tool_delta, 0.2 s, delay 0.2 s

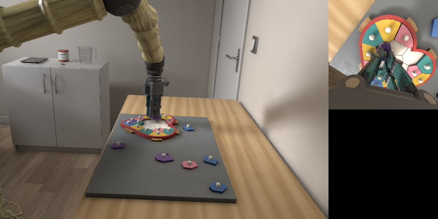R -30 445 1222, 0 100 0, 47 0 -88, 12. Base. Camera 1310, 1 33 94, 100 -4 0

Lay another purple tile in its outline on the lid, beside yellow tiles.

R500502503500500499488 B500500500
